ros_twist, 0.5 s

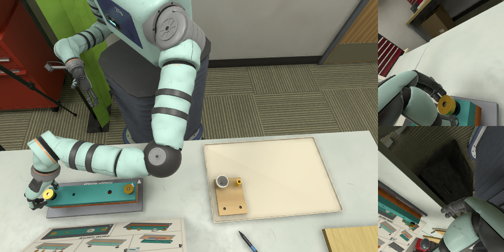R 307 -18 133, 43 87 24, -21 36 -91, 81, tips 13 -10 103, 18 89 104, 3 90 105. L 577 179 88, -1 -2 -100, -99 -15 1, 36, tips 13 -15 105, 18 -64 105, 3 -63 106. Base. Camera 417 578 792, -38 -33 -87, -69 72 3

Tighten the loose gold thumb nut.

right_twist: {linear: {x: 0.000, y: -0.001, z: 0.000}, angular: {x: 0.00, y: 0.00, z: 0.00}}
right_gripper: {position: 0.081}
right_thumb: {thumb_x: 0.000, thumb_y: 0.000, thumb_z: 0.000}
right_index: {index_x: 0.000, index_y: 0.000, index_z: 0.000}
right_middle: {middle_x: 0.000, middle_y: 0.000, middle_z: 0.000}
left_twist: {linear: {x: 0.002, y: 0.001, z: -0.001}, angular: {x: 0.00, y: 0.00, z: 1.37}}
left_gripper: {position: 0.025}
left_thumb: {thumb_x: 0.000, thumb_y: -0.011, thumb_z: 0.000}
left_index: {index_x: 0.000, index_y: 0.011, index_z: 0.000}
left_middle: {middle_x: 0.000, middle_y: 0.012, middle_z: 0.000}
cmd_vel: {linear: {x: 0.000, y: 0.000}, angular: {z: 0.000}}
